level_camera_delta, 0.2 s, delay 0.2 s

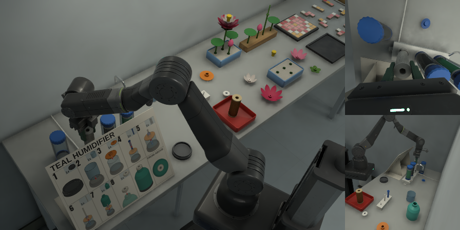R -250 1097 851, 0 100 0, 54 0 84, 40. Base. Camera 1251, 4 75 66, 100 -6 0

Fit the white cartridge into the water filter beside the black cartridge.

R502500501500500500490
